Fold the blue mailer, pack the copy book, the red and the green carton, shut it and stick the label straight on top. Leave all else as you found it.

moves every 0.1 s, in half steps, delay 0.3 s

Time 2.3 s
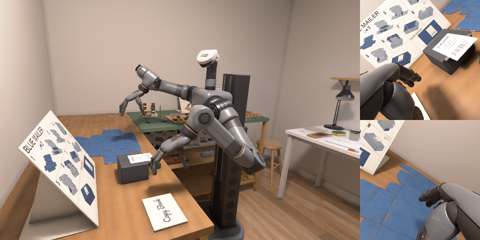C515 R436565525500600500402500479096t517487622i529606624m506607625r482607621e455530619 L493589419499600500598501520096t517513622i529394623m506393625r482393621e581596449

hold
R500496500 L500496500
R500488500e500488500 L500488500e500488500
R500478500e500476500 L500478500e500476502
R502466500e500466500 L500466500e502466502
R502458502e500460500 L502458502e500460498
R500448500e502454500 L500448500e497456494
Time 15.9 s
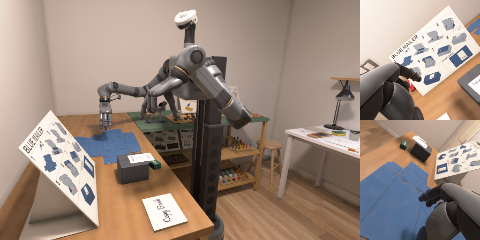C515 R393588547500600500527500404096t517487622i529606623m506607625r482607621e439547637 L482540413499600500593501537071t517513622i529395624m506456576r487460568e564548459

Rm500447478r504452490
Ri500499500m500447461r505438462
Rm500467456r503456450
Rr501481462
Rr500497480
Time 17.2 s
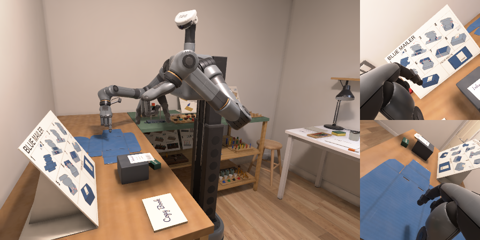C515 R394596544500600500527500404059t517493624i528592625m506544575r487540567e440550635 L474546416499600500593500537058t517507624i528408625m506456575r487460567e561548458

Rt500511486i500497493 L416566575499502504500t500489486i500503493
Rt500506497i500499500 L421566580499502504500t500494497i500501500r500500499
Rt500507500i499492498m500500497r500500498 L426564588t500493500i499508498m500500497r500500498
Rt500502497i500499500m500500499r500500499 L433562595499502504500t500498497i500501500m500500499r500499500e459536526
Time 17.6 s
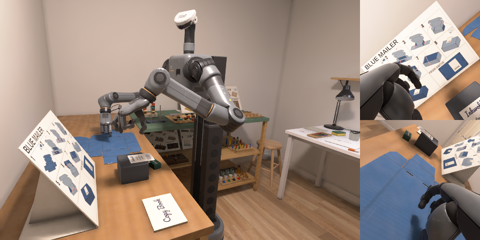C515 R395604541500600500527500404037t517508618i527578610m506544575r487540567e441552632 L453561427500600500593500537036t517492618i527422610m506456575r487460567e554551456

Rt500504496i500496498m500500499 L440560604t501496496i500504498m500500499r500500499e463538536
Rt500499496i500504501m500500502r500500501 L449556610499502504500t500501496i500496501m500500502r500500501
Rm500500501 L460550615499502504500m500500501
Rt500498499 L471548617499502504500
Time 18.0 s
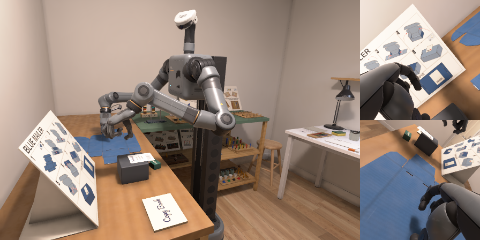C515 R395604541499600500527500404025t517517612i526573608m506544573r487540566e441552632 L437574445498600499593502536025t517483612i526427608m506456573r487460566e546557459

L477542621499504504500
L486538623499504506500
L494534624499502506500
L500532625499502504500
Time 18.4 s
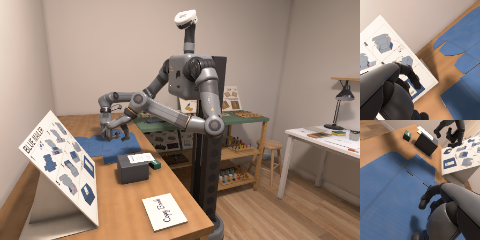C515 R395603541499600500527500404028t517516608i527576609m506544575r487540566e441552632 L428585470495600498594505535027t517484608i527424609m506456575r487460567e539564467

L505528629499504504500
L511526628499504506500e495514547
L515524627499504506500
L517524627499504504500
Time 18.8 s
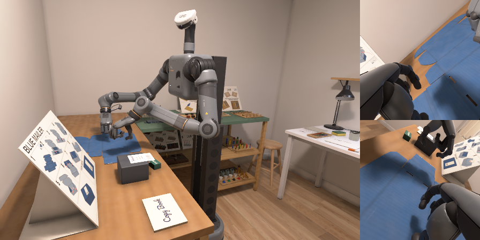C515 R395603541499600500527500404028t517516608i527577609m506544575r487540566e441552632 L426593497492600497594509533028t517484608i527423609m506456575r487460567e536570479

L517522627499504504500e484508545
L518520625499504506500e469504525
L515518603501504504500e471504520
L511514575500504502500
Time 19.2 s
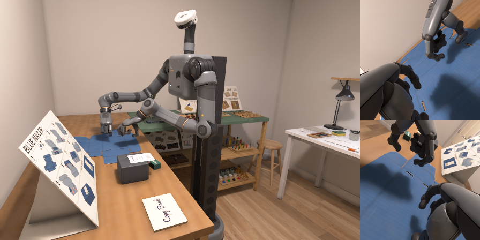C515 R395603541499600500527500404028t517516608i527577609m506544575r487540566e441552632 L428598524487599496595513530028t517484608i527423609m506456575r487460567e535573491

L506508540500502502500
L502502514
hold
hold
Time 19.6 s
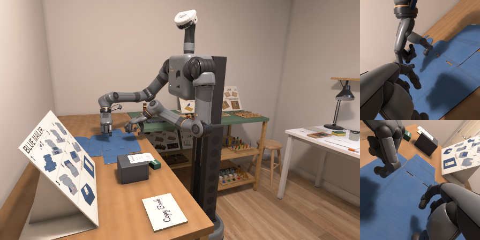C515 R395604541499600500527500404028t517516608i527577609m506544575r487540566e441552632 L432602547484599495595517527028t517484608i527423609m506456575r487460567e529573497

hold
hold
R500512500 L500510500502500498500
R500522500 L498520502501500496500
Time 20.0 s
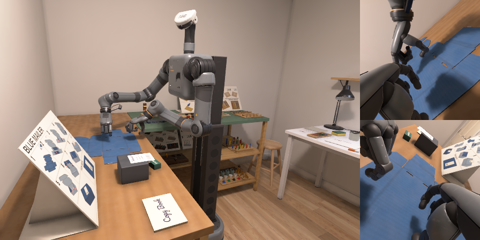C515 R395603541499600500527500404028t517516608i527577609m506544575r487540566e441552632 L432602549483598495595517527028t517484608i527423609m506456575r487460567e529574498

R498528498 L498524502501500494500
R496524499500500498500 L499522504501500494500
R498514500 L499522504503500493500
R500504500500500500500 L499522504
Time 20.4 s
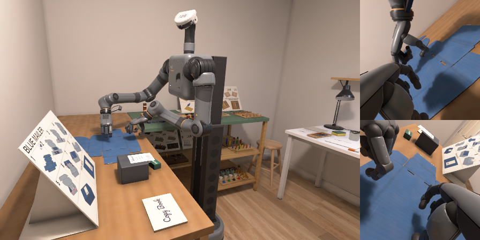C515 R395606541500600500527500404028t517516608i527577609m506544575r487540566e441552632 L432604549485599496595516527028t517484608i527423609m506456575r487460567e529574498

R502500500 L498512502502500498500
hold
hold
hold
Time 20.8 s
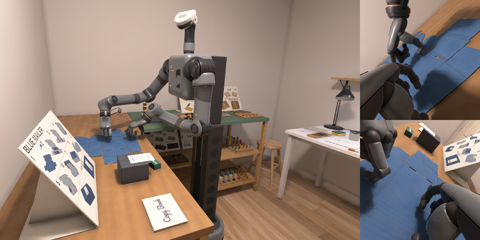C515 R394609541500600500527500404028t517516608i527577609m506544575r487540566e441553630 L431609550489599497596511527028t517484608i527423609m506456575r487460567e529574499

R500504500
R500508500
R500512500
R500514500
R500514500
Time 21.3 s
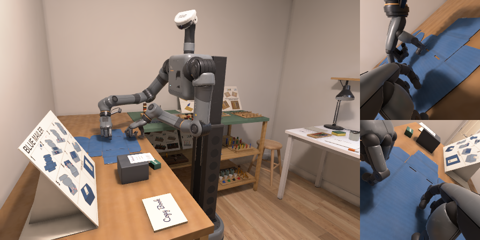C515 R394610541500600500527500404028t517516608i527577609m506544575r487540566e442553630 L431609550490599497596511527028t517484608i527423609m506456575r487460567e528574499

R500514500
R500514500
R500518502
R500524502i500501501
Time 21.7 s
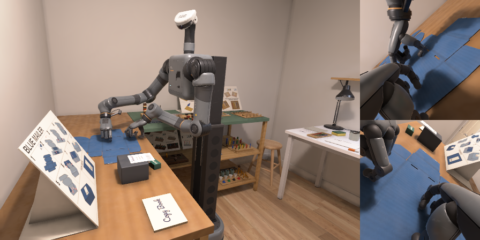C515 R394612541500600500527500404028t517516608i527577609m506544575r487540566e442554630 L431609550490599497596511527028t517484608i527423609m506456575r487460567e528574499

R500528502
R500530502
hold
hold
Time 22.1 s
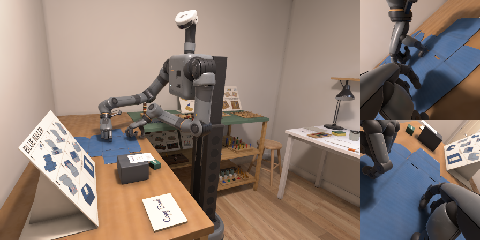C515 R394613541500600500527500404028t517516607i527577608m506544575r487540566e442554629 L432609550489599497596511527028t517484608i527423609m506456575r487460567e528573499

R500532500i500501502 L496504499
R500534502 L496504499
Rt499499501i500501503 L496506499
L493506497
hold
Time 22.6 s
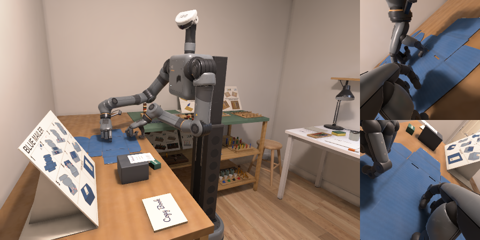C515 R394613541500600500528500404028t518516607i527577608m506544575r487540566e442554629 L432609550489599497596511527028t517484608i527423609m506456575r487460567e528574499

Ri500501503
Rt499499501
hold
Ri500502504
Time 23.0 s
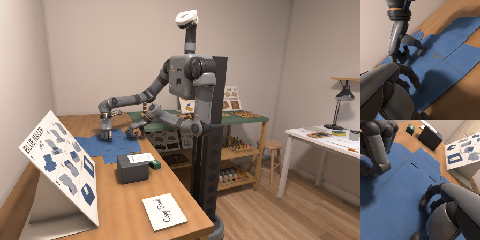C515 R394613541500600500528500404028t517516607i527577608m506544575r487540566e442554629 L432610550489599497596511527028t517484608i527423609m506456575r487460567e528574499

hold
L494504499
R500536502 L494506499
Ri500503504 L494506499
hold
Rt499499502i500504504 L495504497
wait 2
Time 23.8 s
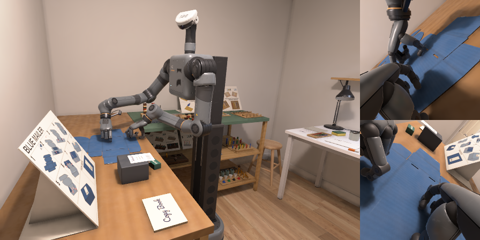C515 R394613541500600500528500404028t517515608i527576608m506544575r487540566e442554629 L432610550489599497596511527028t517484608i527423609m506456575r487460567e528574499

Ri500505504 L494502499
L494504499
hold
L493506497
Ri501506504 L493506497
L493506497
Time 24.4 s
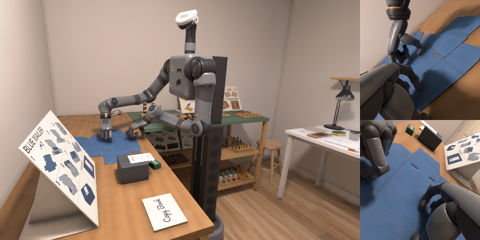C515 R394613541500600499528500404028t517515608i527576609m506544575r487540566e442554629 L432611550489599497596511527028t517484608i527423609m506456575r487460567e529574499

hold
hold
hold
Ri501507504 L492504497
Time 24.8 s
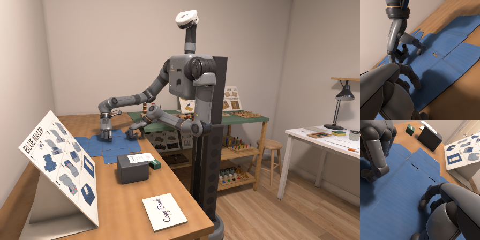C515 R394613541500600499528499404028t517515608i527576609m506544575r487540566e442554629 L432611550489599497596511527028t517484608i527423609m506456575r487460567e529574499

L485504494500500498500
L479502493
Rt498499502 L478502491
L480502491
Ri500508504 L483502492
L485502494
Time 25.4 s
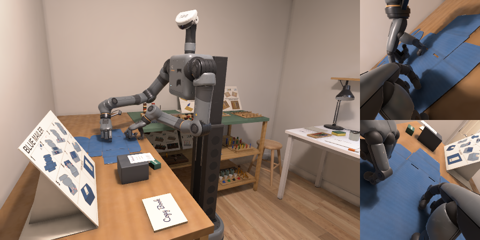C515 R394613541500600499528499404028t517516608i527576609m506544575r487540566e442554629 L430611549490599497596511527028t517484608i527423609m506456575r487460567e527574499

L485504494
Lt500498499
Lt500497498
L487504494
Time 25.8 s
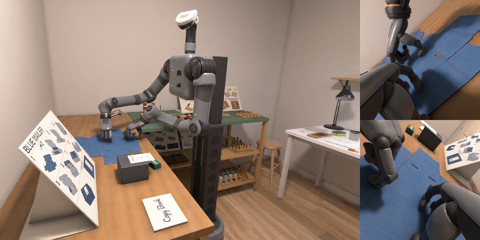C515 R394613541500600499527499404028t517516608i527576609m506544575r487540566e442554629 L428611549490599497596510527030t517486609i527423609m506456575r487460567e526574499

Ri501509505 Lt500496498
Lt500496498
hold
Lt500495497
L485500494
L485492492t500494497
Rt499498503 L483484492498500502500
Ri501510505 L481478493499500504500
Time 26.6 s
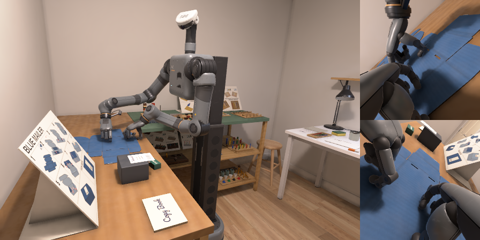C515 R394613541500600499527499404028t517516607i527577609m506544575r487540566e442554629 L428611549490599497596510527030t517486609i527423609m506456575r487460567e526574499

R502538502 L479474493499500506500
L475472492499500506500t500495496
L472474490499500506500t500494496
L470474488499500506500
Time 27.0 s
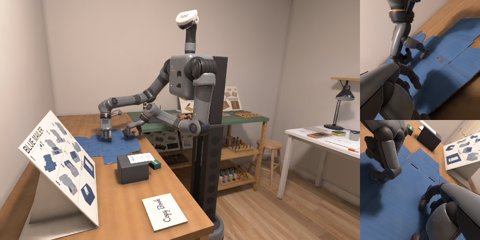C515 R394613541500600499527499404028t517516608i527577609m506544575r487540566e442554629 L428608548489599496595512527029t517485609i527423609m506456575r487460567e526574499

L466478487
L464480487t501495497
R504540501 L463488483498500502500
Ri501511505 L465492481t501498498
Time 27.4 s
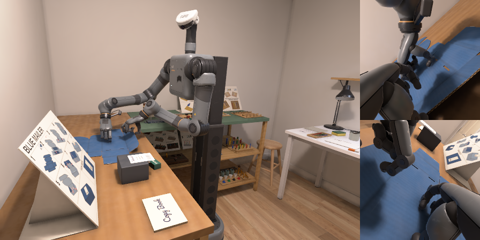C515 R394613541499600499527499404028t517516608i527577609m506544575r487540566e442554629 L426601547484599496595516527027t517484607i527423609m506456575r487460567e525574499

L468496474500500500500t501500499e479498481
L471500470t500502500e475496465
Ri501511504 L475502467t499503500e471494456
L477498469t499504501e469492454
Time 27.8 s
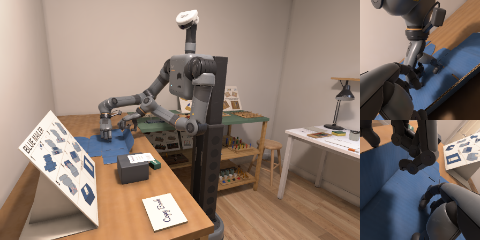C515 R394613541500600499527499404028t517516608i527576609m506544575r487540566e442554629 L421597545483598495595518527023t518480605i527423609m506456575r487460567e521573500

Ri501512504 L483494478t500504502e477492465
R503538504t499497503 Le487494484
L493502497t500502501
hold
